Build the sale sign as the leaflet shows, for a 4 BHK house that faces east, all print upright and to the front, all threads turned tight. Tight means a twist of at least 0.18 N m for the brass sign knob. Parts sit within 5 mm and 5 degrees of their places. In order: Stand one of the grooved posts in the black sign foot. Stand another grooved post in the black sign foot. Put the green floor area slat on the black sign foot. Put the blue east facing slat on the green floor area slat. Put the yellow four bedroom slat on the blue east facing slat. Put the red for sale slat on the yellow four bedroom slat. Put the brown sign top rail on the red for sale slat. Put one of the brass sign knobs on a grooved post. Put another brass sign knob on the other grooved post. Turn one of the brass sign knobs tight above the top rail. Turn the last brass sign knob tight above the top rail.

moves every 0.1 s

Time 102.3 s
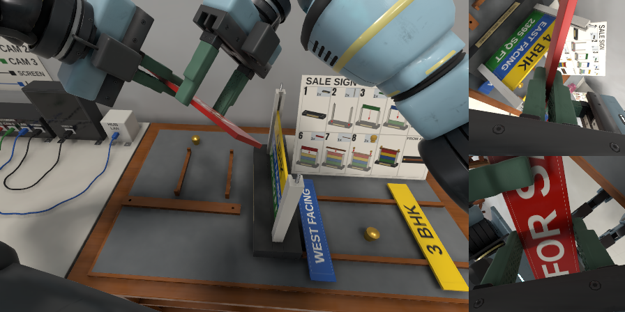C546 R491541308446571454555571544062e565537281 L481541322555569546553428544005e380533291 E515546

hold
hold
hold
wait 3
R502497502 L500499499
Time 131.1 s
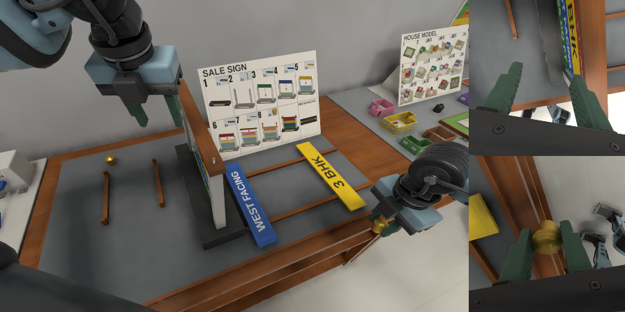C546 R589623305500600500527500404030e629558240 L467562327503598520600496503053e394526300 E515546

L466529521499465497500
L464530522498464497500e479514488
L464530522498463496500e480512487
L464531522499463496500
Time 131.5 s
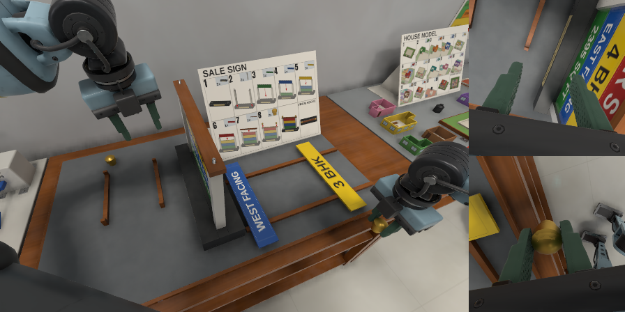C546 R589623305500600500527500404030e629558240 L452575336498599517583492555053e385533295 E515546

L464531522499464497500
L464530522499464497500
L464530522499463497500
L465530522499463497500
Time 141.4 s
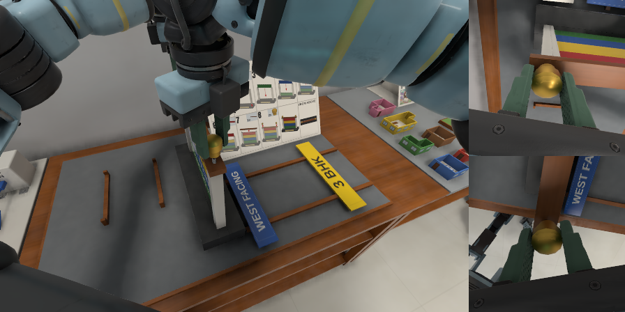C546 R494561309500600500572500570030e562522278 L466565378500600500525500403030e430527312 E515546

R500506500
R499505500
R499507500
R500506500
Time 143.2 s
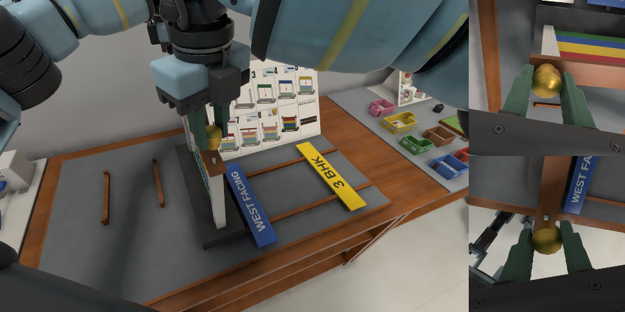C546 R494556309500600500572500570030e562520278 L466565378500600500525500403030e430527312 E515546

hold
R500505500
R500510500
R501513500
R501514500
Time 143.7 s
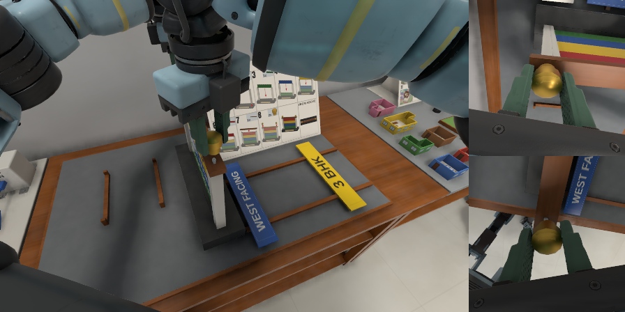C546 R494559309500600500572500570030e562522278 L466565378500600500525500403030e430527312 E515546

R500510500
R500506500
R500505500
R500507500
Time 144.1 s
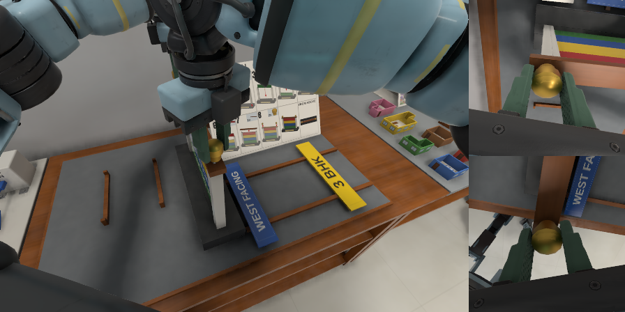C546 R494563309500600500572500570030e563524279 L466565378501600500525500403030e430527312 E515546

R500506500
R500507501
R500507501
hold
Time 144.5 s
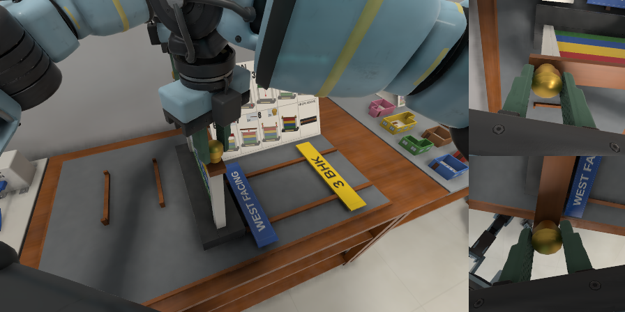C546 R494563309499600500572500570030e563524279 L466565378500600500525500403030e430527313 E515546

hold
R500500501
R500489501e499490497
R500480501 Le498498499
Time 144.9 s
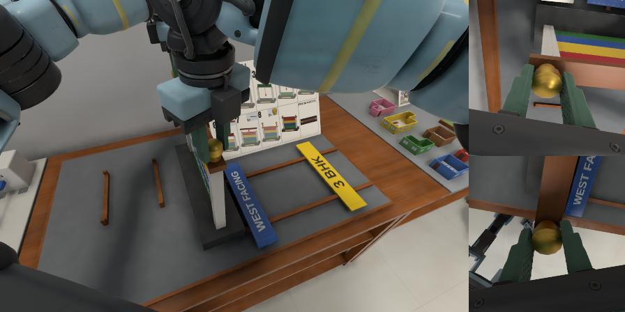C546 R494561308500600500572501570030e563522278 L466564378501600500525500403030e430527312 E515546

R500477500
R500483500
R500491500
hold
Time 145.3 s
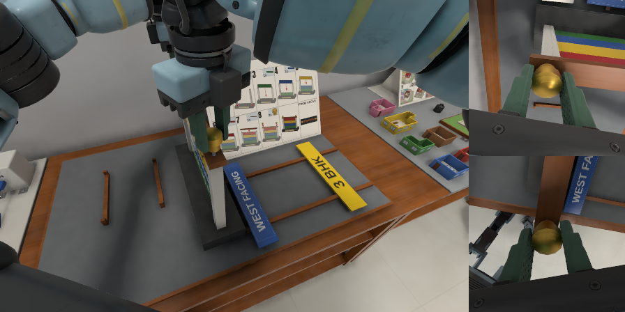C546 R494556308500600500572500570030e562519277 L466565378501600500525499403030e430526312 E515546

hold
hold
hold
hold
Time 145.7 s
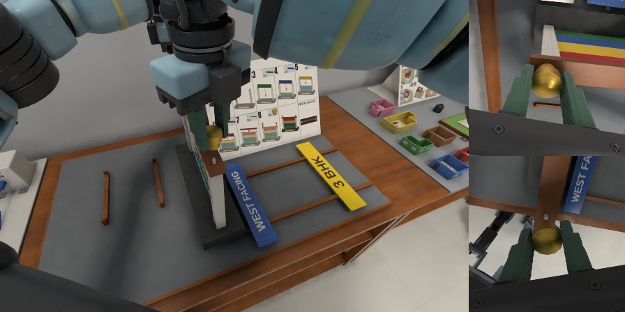C546 R494556308500600500572500570030e562519277 L466565378501600500525500403030e430526312 E515546

hold
R500501501
hold
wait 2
R500505501
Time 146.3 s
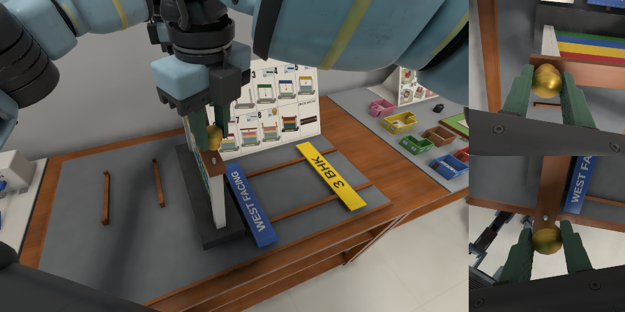C546 R494556309500600500572500570030e562519277 L466565378501600500525500403030e430526312 E515546

R499510501
R499513501
R499513501
R500510501
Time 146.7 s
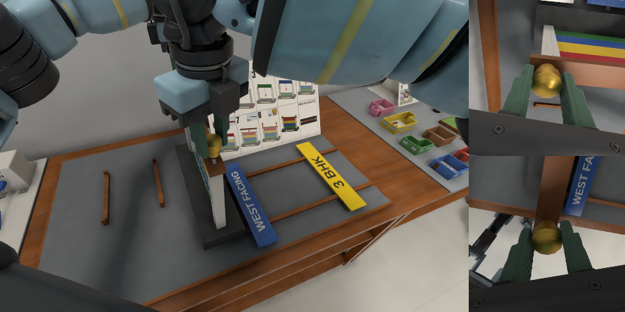C546 R494561309500600500572500570030e562522278 L466565378501600500525500403030e430526312 E515546

R500506501
R500505500
R499507500
R500506500
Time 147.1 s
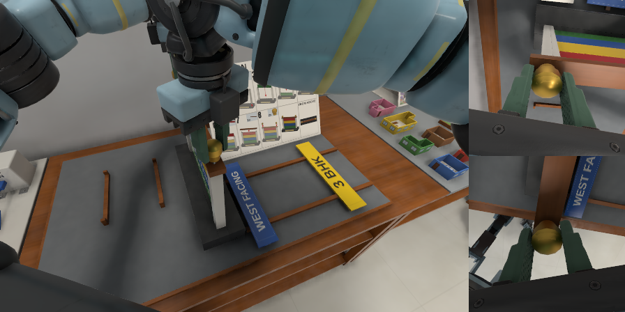C546 R494563309500600500572500570030e563523278 L466565378501600500525500403030e430526312 E515546

R500507500
R500507501 L500504501500500500500
hold
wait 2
R500501501
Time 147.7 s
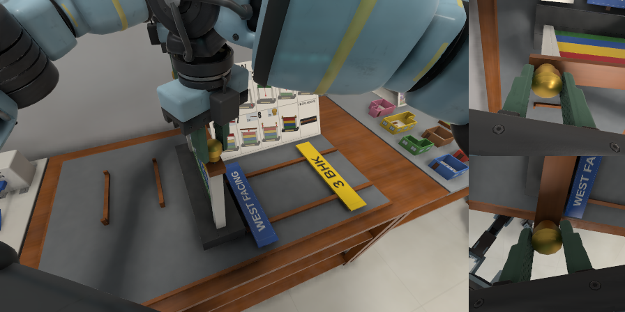C546 R494563309500600500572500570030e563523279 L466565378501600500525500403030e430526313 E515546

R500495501
R500485501
R500478500 L500504501
R500484500
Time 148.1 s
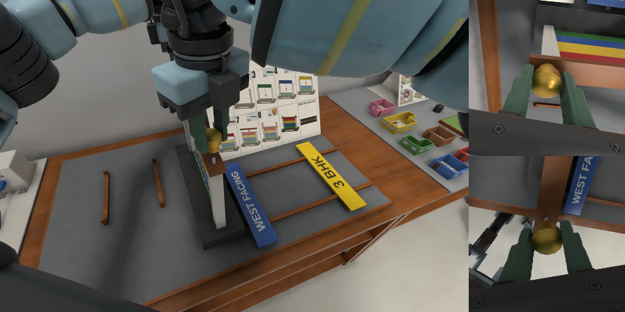C546 R494557309500600500572500570030e562520278 L466565378501600500525500403030e430526312 E515546

R500493501
hold
hold
hold
R500505500
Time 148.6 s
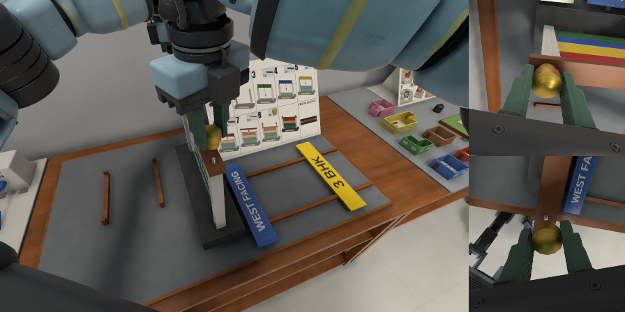C546 R494556309500600500572500570030e561519277 L466565378501600500525500403030e430526312 E515546

R499510499
R500514499
R500514500
R500510500
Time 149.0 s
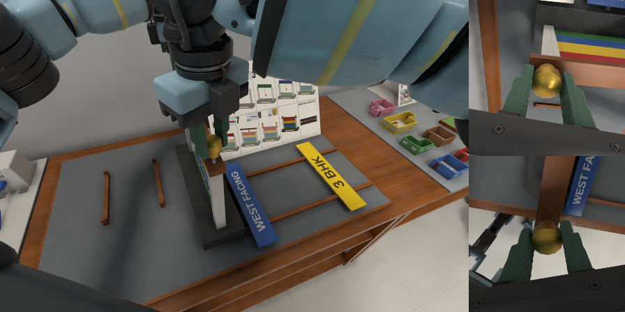C546 R494561309500600500572500570030e562522278 L466565378501600500525500403030e430526312 E515546

R499506500
R500505501
R500507501
R500506500
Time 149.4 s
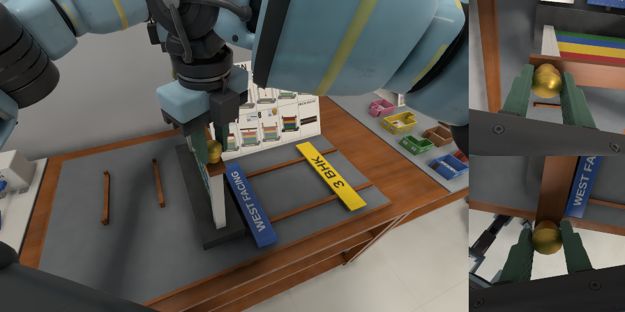C546 R494564309500600500572500570030e563523279 L466565378501600500525500403030e430526312 E515546

R500504500
hold
hold
R500503501499508500500 L499504501500508500500
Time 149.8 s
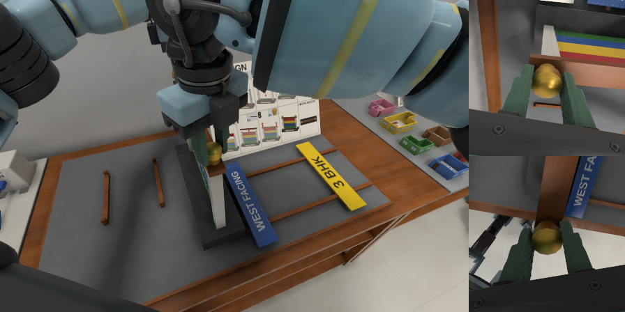C546 R494564309500600500572500570030e563524279 L466565378501600500525500403030e430526312 E515546

R500503501499518500500 L499504501500518500500
R499503500500533500500 L500504501500532500500
R499503500500546501500 L500504501500545500500
R500503500500553501500 L500504501500551500500
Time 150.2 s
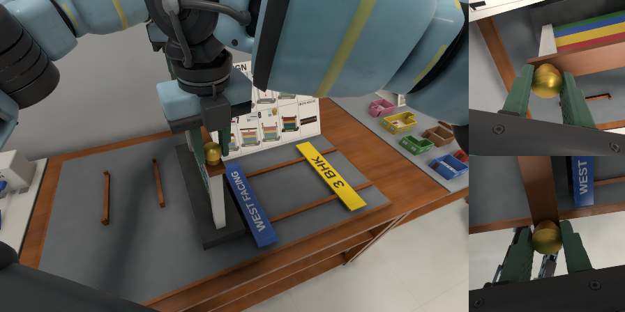C546 R494564309500600500595500531030e563522278 L466565378501600500481500402030e430526312 E515546

R500503501500554501500e501492498 L500503501500552500500
R499503501500554501500 L500503501500552500500
R499503501500554501500 L500503501500552500500
R500503501500555501500 L500503501500552500500
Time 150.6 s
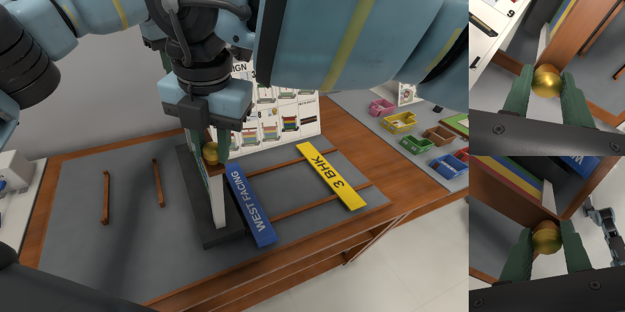C546 R494564308500600500589500454030e563519277 L466564378500600500418500442030e430527312 E515546

R500503501500555501500 L500503500500552500500
R499503501500554501500e499490497 L500503500500552500500
R499503501500554501500 L500503501500552500500
R500503501501555500500 L500503501500552500500
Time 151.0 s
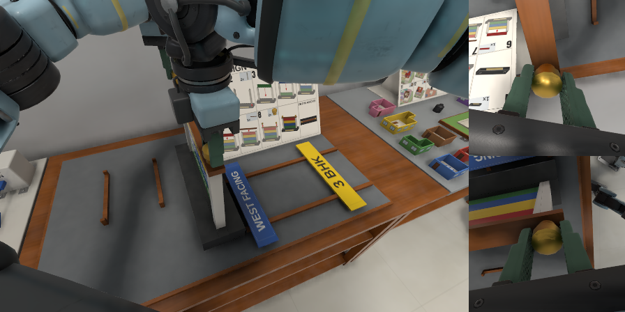C546 R493564308500600500528500404030e563515276 L466565378500600500401500515030e430527313 E515546

R500503501501555500500 L500503501500552500500
R500503501501554500500 L500503501500552500500
R500503501500554500500 L500503501500552500500
R500503501500554500500e497486494 L500503501500552500500
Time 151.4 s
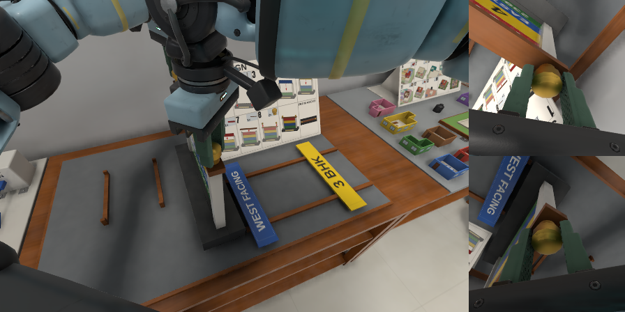C546 R493564308500600500450500413030e562511274 L466565378500600501439500580030e430527313 E515546

R500503501501555500500 L500503501500552500500
R500503501501555500500 L500503500500552500500
R501502502500554500500 L500503500500552500500
R501502502500554500500 L500503501500552501500
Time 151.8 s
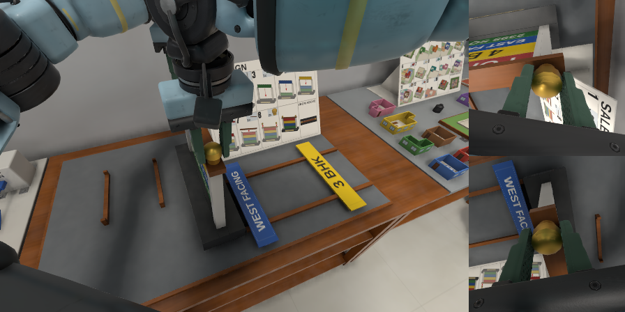C546 R494564308499600500403499476030e561505272 L466565378501600501512499599030e429528313 E515546

R500502501500554499500 L500503501499552501500
R500502501500555499500 L500503501500552500500
R500502501500555499500e492486491 L500503500500552500500
R501502501500554499500 L500503500500552501500
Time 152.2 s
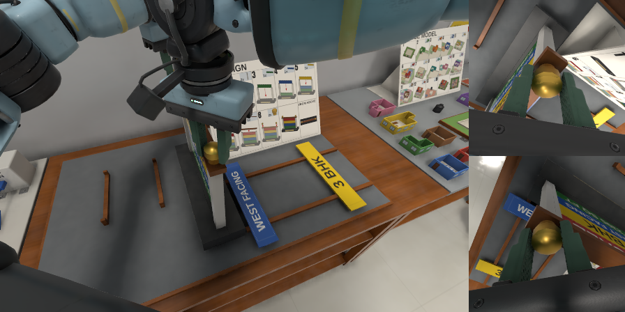C546 R493564308500600500415500553030e558500269 L466565378501600501577499564030e429528313 E515546

R501502501500554499500 L500503501500553501500
R501502501500554500500 L500503501500552501500
R501502501500552499500 L500503501500550501500
R500502500500540499500 L500503501500539500500
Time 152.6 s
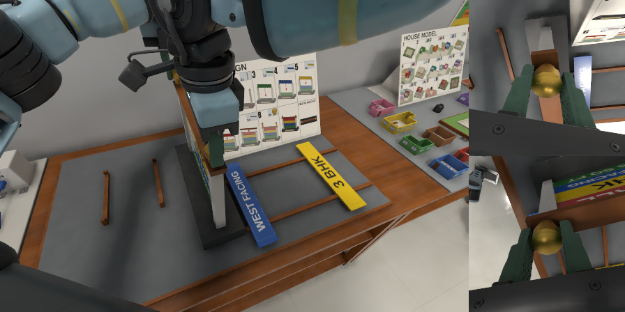C546 R493564308499600499478500597030e555495265 L466565378501600501600499493030e430528313 E515546

R500502500500526499500e499499499 L499503501500525500500
R500502501500513500500 L500503501500512500500
R501502501
L500503501500501501500
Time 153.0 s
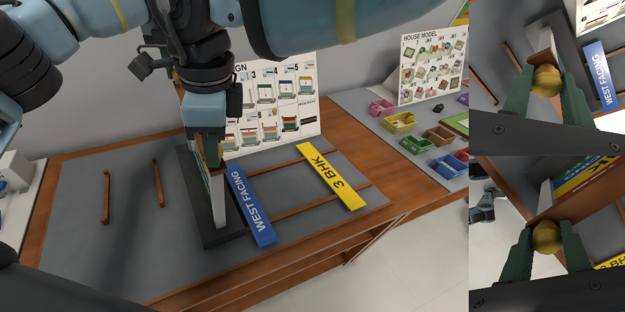C546 R493564308499600500502500600030e555495265 L466565378501600500596499470030e430528313 E515546

hold
R500502501500500499512 L500503501500500500512
hold
R500502501500500500500 L500501500
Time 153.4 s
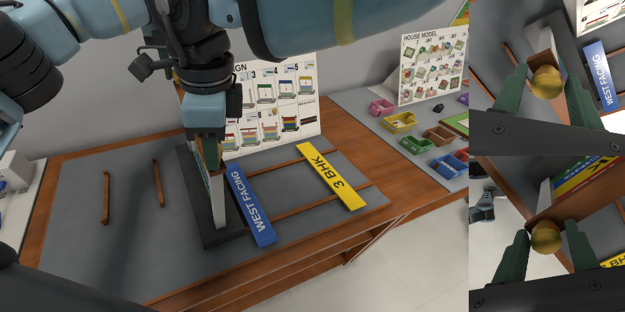C546 R494565308500600499502501600042e555495265 L466566378501600500595499470042e430529313 E515546

hold
R500500499500499500500 L500499500500499500500
R500500499500492500500 L500500500500493500500
R500500500500483500500 L500500500500483500500
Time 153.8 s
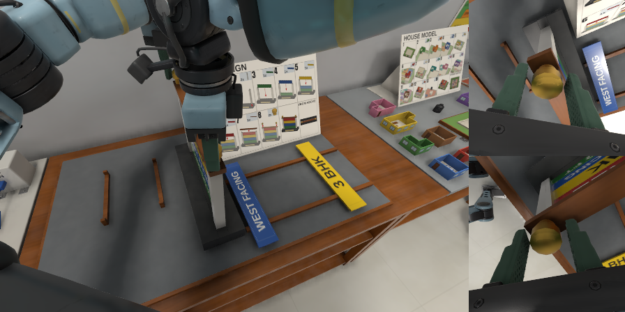C546 R493565308500600500497500600042e555495265 L466565378501600500597499474042e430529313 E515546

R500500501500470500500 L500501500500468500500
R500500500500458500500 L500500500500456500500
R500500500500452500500 L500500500500450500500
R500501500500452500500 L500500500500449500500
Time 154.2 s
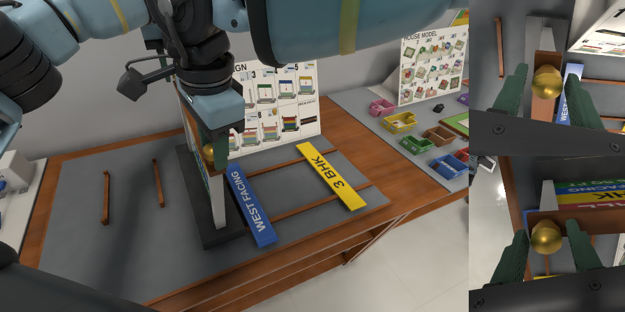C546 R494565308500600500443500582042e558499268 L466565378501600501594499533042e429529313 E515546

R499501500500452500500 L500501500500449500500
R500500500500452500500 L500501500500448500500
R500500500500452500500 L500500500500448500500e501496500
R500500500500452500500 L500500500500449500500
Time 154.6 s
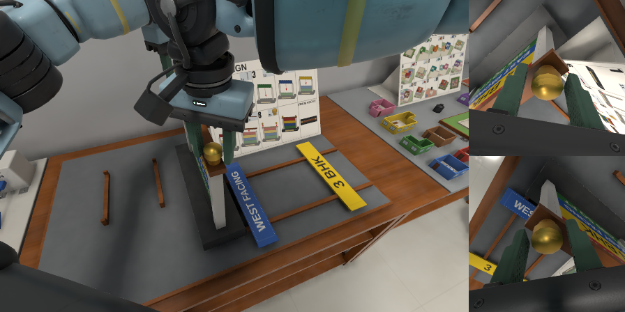C546 R494565308500600500403500525042e561505271 L466566378500600500545500589042e430528312 E515546

R499500500500452500500 L500500500500449500500
R499500500500452500500 L500501500500449500500
R500501500500451499500 L500500500500448500500
R500501500500451499500e501507503 L500500500500449500500
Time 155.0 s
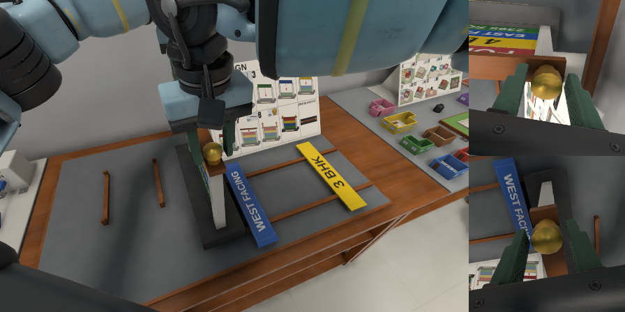C546 R494565308500600500411500454042e562510274 L466565378500600500470500595042e430528312 E515546

R500500500500452500500 L500500500500449500500
R500500500500452500500 L500500500500448500500
R500500500499452500500 L500500500500449500500
R499500500499452500500 L500501500501449500500
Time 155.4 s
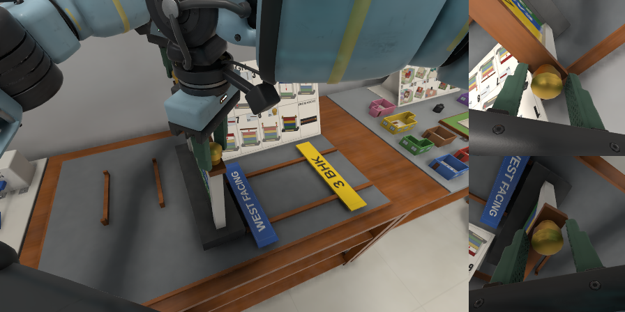C546 R494565308500600500464500407042e563513275 L466565378500600500412500548042e430528312 E515546

R500500500500452500500 L500501500501449500500
R500500499500452500500 L499500500500448500500
R500501500500452500500 L500500500500448500500
R499500500500451500500 L501500500500449500500
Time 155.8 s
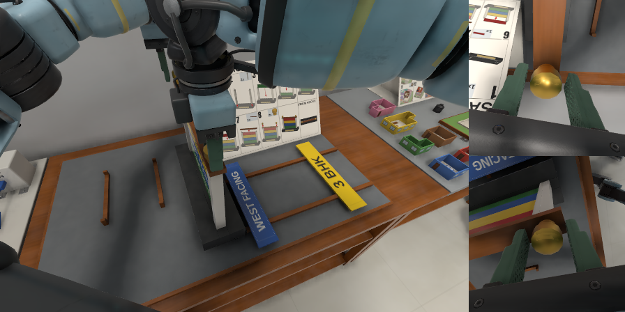C546 R494565308500600500535500406042e563518277 L466566378500600500404500473042e430528312 E515546

R500500500500451500500 L500500500500449500500
R500500500500452500500e501504501 L500500500500449500500
R500501500500452500500 L500500500500449500500
R500500500500452500500 L500500500500449500500
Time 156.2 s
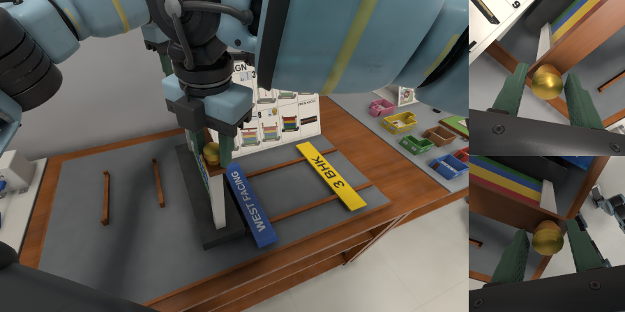C546 R494565308499600500588501453042e563520278 L466566378500600500449500414042e430528312 E515546

R500500500500452500500 L500500500500448500500
R499500500500454500500 L500500500500450500500e498495498
R500500500500464499500 L500500500500462500500
R500500500500476499460 L499499500500476500460
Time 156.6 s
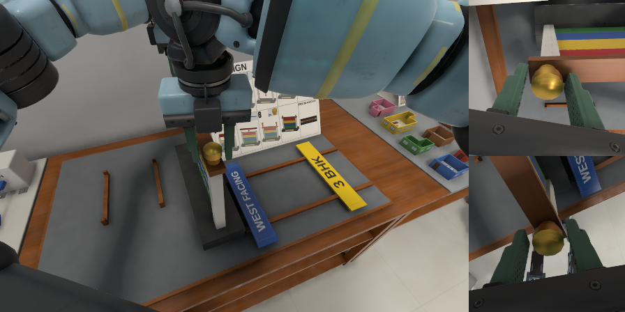C546 R494565308500600500599500516042e563523278 L466565378500600500516500401042e430526312 E515546

R500500500500488500460 L500500500500488500460
R500500500500497500462 L500500500500497500464
R500500500500500500500
R500500500500501500500
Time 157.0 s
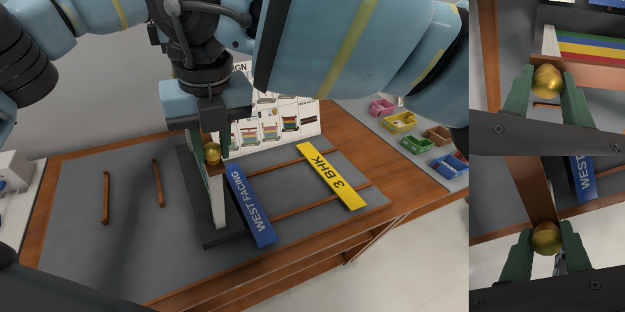C546 R493565308500600500597500526030e563524278 L466565378500600500526500404030e430526312 E515546

R500501500500508500500 L500501500500508500500
R500501500500517500500 L500501500500518500500
R500501500500532500500 L500501500500532500500
R500501500500544500500 L500501500500544500500
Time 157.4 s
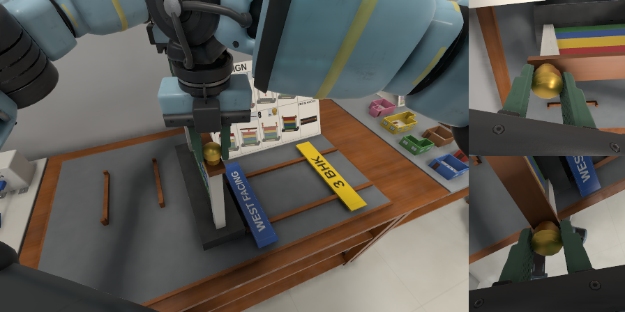C546 R494565308500600500600500500030e563523278 L466565378500600500500500400030e430526312 E515546

R500501500500550500500e501490497 L500501500500550500500
R500501500500551500500 L500501500500551500500
R500501500500551501500 L500501500500552500500
R500501500500551501500 L500501500499552500500
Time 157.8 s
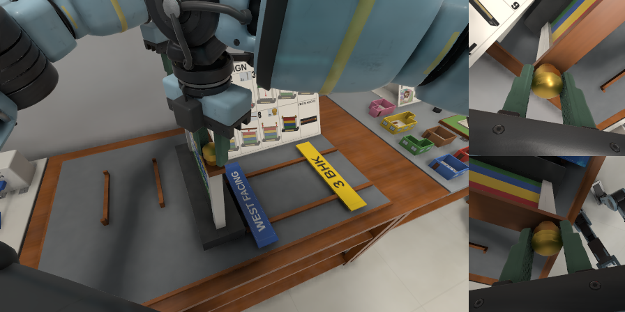C546 R494565308500600500573500431030e563519277 L466565378500600501431501428030e429527312 E515546

R500501500500551500500 L500501500499551500500
R499501501500551500500 L500501500500551500500
R499501501500551500500 L500501500500552500500
R500501500500551500500 L500501500499552500500
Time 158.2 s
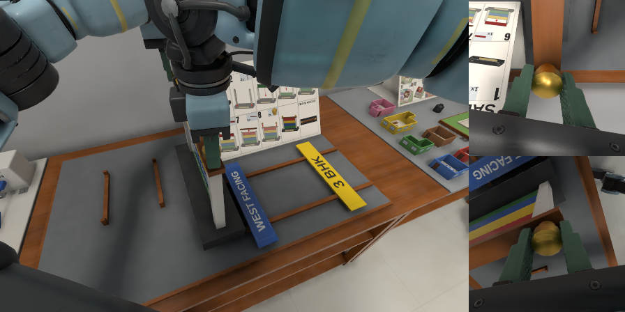C546 R493565308500600500505500400030e563516276 L466565378500600501400500496030e429527312 E515546

R500501500501551501500e501489496 L500501500499552501500
R500501501501551501500 L500501500500551501500
R500501501500551500500 L499501500500551500500
R500501501500550500500 L499501501500551500500
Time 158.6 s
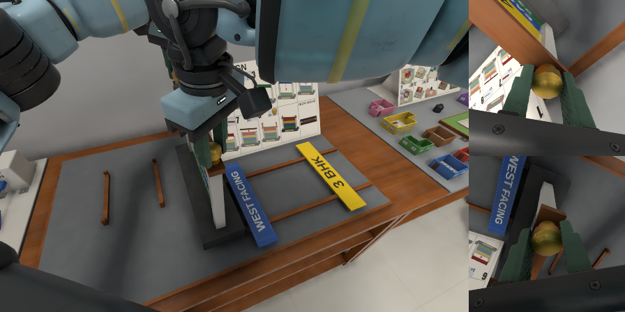C546 R493565308500600500435500424030e562512275 L466566378500600500425500567030e429528313 E515546

R500501501501551500500 L499501501500552500500
R500501501501551500500e497487494 L500501500500552501500
R500501501500551500500 L500501500500552501500
R500501501500551500500 L500501501500551500500
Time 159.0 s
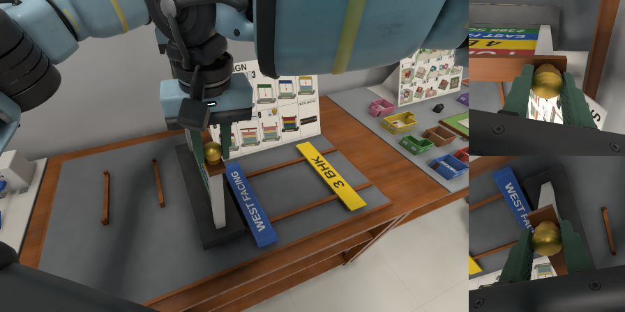C546 R493565308500600499400500490030e561507273 L466566378500600500493500600030e430528313 E515546

R500501501501551500500 L499501501500551500500
R500501500501551500500 L500501500500551501500
R500501500500551500500e494486492 L500501500500552500500
R500501501500551500500 L500501501500552500500
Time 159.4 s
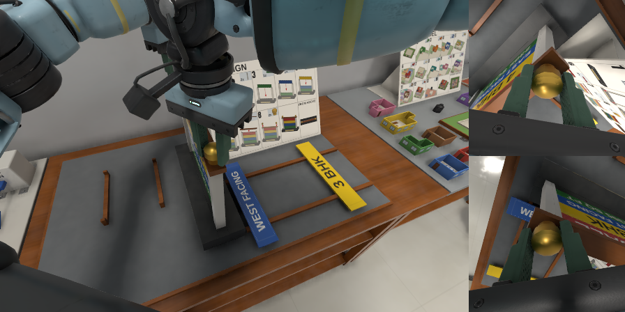C546 R493565308500600500421500562030e559502270 L466565378500600500565499576030e429528313 E515546

R501501501500551500500 L500501501500552500500
R501501501500551500500 L500501501500551500500
R500501501500550500500 L500501500500551500500
R500501500500548500500 L500501500500549500500
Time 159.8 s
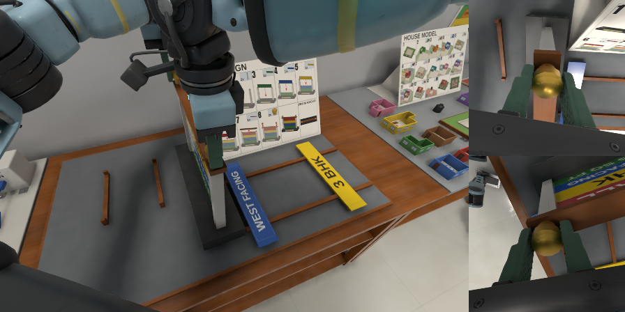C546 R493565308500600499486501599030e556497266 L466565378501600500600499510030e430528313 E515546

R500501500500538500500 L500501501500538500500
R500501501500524500500 L500501501500525500500
R500501501500512500500 L500501500500512500500
hold
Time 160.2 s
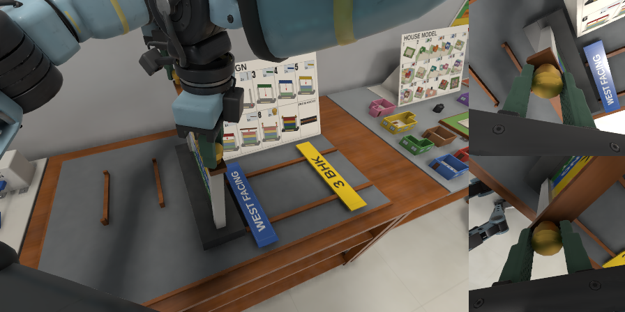C546 R493565308499600499526501597030e554494264 L466565378501600500595500469030e430529313 E515546

hold
R500501500501499500512 L500501501500500500512
hold
hold
